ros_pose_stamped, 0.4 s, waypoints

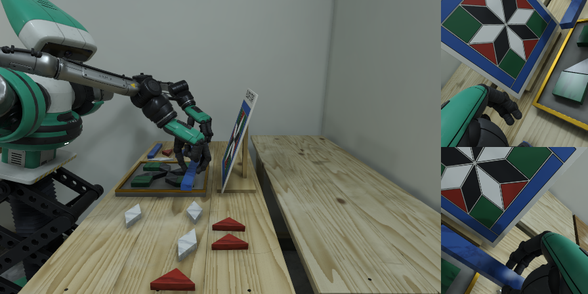R 573 -225 900, 0 0 -100, 100 -1 0, 20, tips 15 30 124, 24 65 125, 6 65 125, -10 43 56, -22 42 51. L 565 112 884, 2 -1 -100, -84 54 -2, 32, tips 15 -23 124, 24 -71 125, 7 -70 125, -10 -40 66, -21 -39 59. Base. Camera 652 -926 1155, -1 96 -27, 100 1 0
right_pose: {position: {x: 0.5726, y: -0.2255, z: 0.8998}, orientation: {x: 0.710, y: 0.704, z: 0.000, w: 0.001}}
right_gripper: {position: 0.0202}
right_thumb: {thumb_x: 0.0149, thumb_y: 0.0295, thumb_z: 0.1239}
right_index: {index_x: 0.0236, index_y: 0.0648, index_z: 0.1254}
right_middle: {middle_x: 0.0063, middle_y: 0.0646, middle_z: 0.1254}
right_ring: {ring_x: -0.0100, ring_y: 0.0430, ring_z: 0.0559}
right_little: {little_x: -0.0219, little_y: 0.0416, little_z: 0.0510}
left_pose: {position: {x: 0.5646, y: 0.1125, z: 0.8836}, orientation: {x: -0.479, y: 0.878, z: -0.008, w: 0.005}}
left_gripper: {position: 0.0322}
left_thumb: {thumb_x: 0.0153, thumb_y: -0.0234, thumb_z: 0.1242}
left_index: {index_x: 0.0237, index_y: -0.0709, index_z: 0.1252}
left_middle: {middle_x: 0.0065, middle_y: -0.0704, middle_z: 0.1250}
left_ring: {ring_x: -0.0098, ring_y: -0.0402, ring_z: 0.0659}
left_little: {little_x: -0.0211, little_y: -0.0390, little_z: 0.0593}
base: {forward: 0.0000, left: 0.0000, turn_left: 0.000}

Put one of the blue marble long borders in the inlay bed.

right_pose: {position: {x: 0.5668, y: -0.1107, z: 0.8710}, orientation: {x: 0.706, y: 0.708, z: -0.001, w: 0.001}}
right_gripper: {position: 0.0056}
right_thumb: {thumb_x: 0.0159, thumb_y: 0.0423, thumb_z: 0.1203}
right_index: {index_x: 0.0233, index_y: 0.0588, index_z: 0.1230}
right_middle: {middle_x: 0.0055, middle_y: 0.0576, middle_z: 0.1221}
right_ring: {ring_x: -0.0102, ring_y: 0.0433, ring_z: 0.0558}
right_little: {little_x: -0.0215, little_y: 0.0416, little_z: 0.0509}
left_pose: {position: {x: 0.5733, y: 0.2162, z: 0.8634}, orientation: {x: -0.653, y: 0.757, z: 0.002, w: -0.002}}
left_gripper: {position: 0.0345}
left_thumb: {thumb_x: 0.0154, thumb_y: -0.0218, thumb_z: 0.1244}
left_index: {index_x: 0.0237, index_y: -0.0720, index_z: 0.1252}
left_middle: {middle_x: 0.0066, middle_y: -0.0721, middle_z: 0.1251}
left_ring: {ring_x: -0.0098, ring_y: -0.0402, ring_z: 0.0667}
left_little: {little_x: -0.0214, little_y: -0.0391, little_z: 0.0600}
